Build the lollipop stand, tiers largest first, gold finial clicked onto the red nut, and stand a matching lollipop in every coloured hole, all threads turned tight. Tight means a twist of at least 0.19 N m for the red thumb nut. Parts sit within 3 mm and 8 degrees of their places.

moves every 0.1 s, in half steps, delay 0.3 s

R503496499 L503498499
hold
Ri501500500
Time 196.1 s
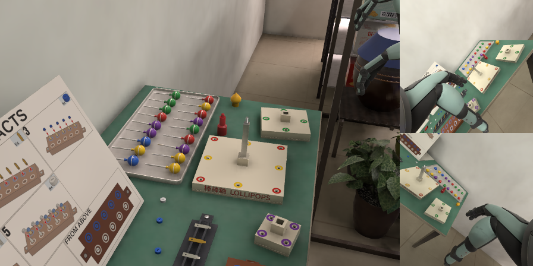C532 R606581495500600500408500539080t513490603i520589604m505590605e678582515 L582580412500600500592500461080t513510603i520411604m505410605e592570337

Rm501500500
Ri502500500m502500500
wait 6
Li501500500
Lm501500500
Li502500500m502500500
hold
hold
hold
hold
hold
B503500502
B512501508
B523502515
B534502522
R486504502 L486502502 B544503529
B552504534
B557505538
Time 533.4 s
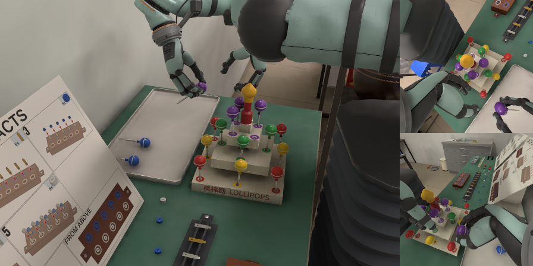C532 R502605464566575508472534410018t513524604i521554605m505555605e543568513 L519599463439574529431432526032t513483604i520438605m506438606e526544388

L476506496515474515500
L478510501512476512500
L487506501508486506500
hold
hold
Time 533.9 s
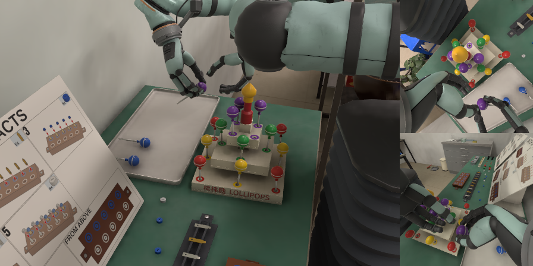C532 R502605464566575508472534410018t513524604i521554605m505555605e543568513 L510601462422559520439421494032t513483604i520438605m506438606e524547384

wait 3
R502496496
hold
R503498497
hold
R503496497
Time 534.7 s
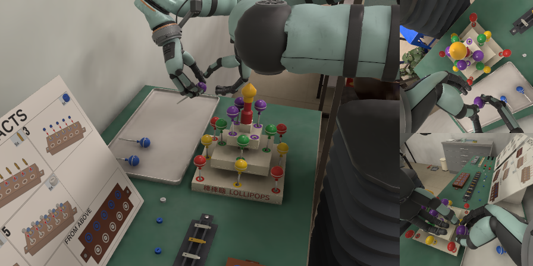C532 R502605464566575508472534410018t513524604i521554605m505555605e543568513 L510601462421559520439421493032t513483604i520438605m506438606e524547384

L501498498
L489506500502502495500
L478514499506506492500
L478514499
L484510502t500498500i500502500m500504499
L492506503t500492500i500508500m500506499
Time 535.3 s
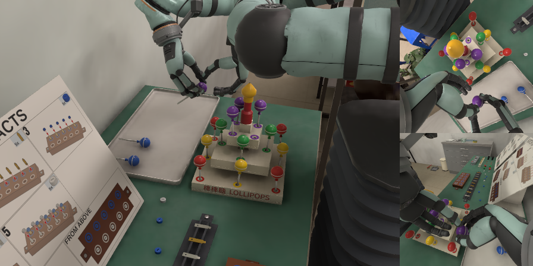C532 R502605464566575508472534410018t513524604i521554605m505555605e543568513 L507603463424561522436423492032t513483604i520438605m506438606e524550382

L497500501t500490500i500510500m500505500
L501498498t500501500i500505500m500504500
Li500504500m500504500
Rt501511497i499496499m500493497 Lt500497500i499501500m500501500
Rt501508498i499497499m500495498 Lt501490498i499503499m500502499
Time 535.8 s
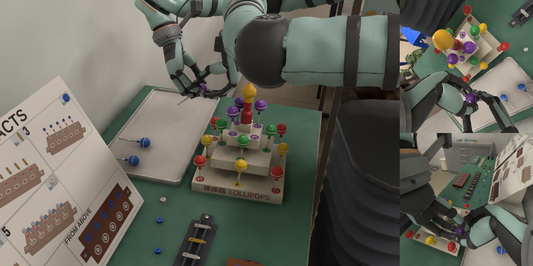C532 R502605464566575508472534410018t513524604i521554605m505555605e544568513 L504605464424561523436423492021t513479605i521446605m506444605e525551383

Rt500503500i500499500m500498500 Lt501485497i499505498m499503498
Rt500499500i500501500m500501500 Lt501485496i499507498m499504498
R503496499502502501500t500499500i500501500m500501500 Li499508498m500504499
R499494497t500498500i500502500m500502500 Lm500504499
R486480496t500498500i500503500m500503500
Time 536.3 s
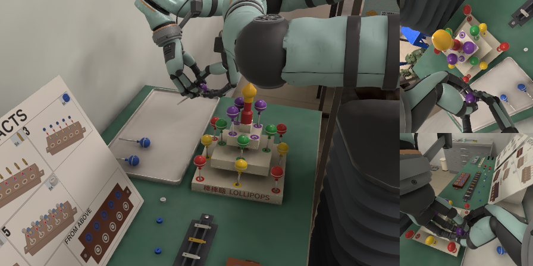C532 R502605464566575508472534410019t513523605i521555605m505555606e543568513 L504606464424561523436423492018t512478604i520447605m505447604e525552383

R478466495t500496500i500505500m500505500 L507492499501500498500
R491468491 L527474499501496492500
R509474491t500497500 L550452501502492486500
R528482491 L567434506505490480500
R538492493 L577424510505488474500
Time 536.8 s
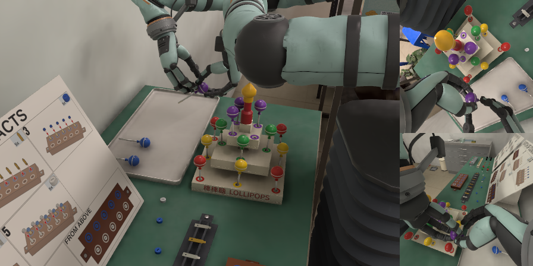C532 R498600463566575508471535411028t513519605i521559605m505560606e541565511 L505605464425562523435425492018t512477604i520447605m505446605e525551383

R527498494i499501500 L578422511504486471500
L577422510505486469500
L576420508507486470500
L578424502507486470500
L577434484505486469500
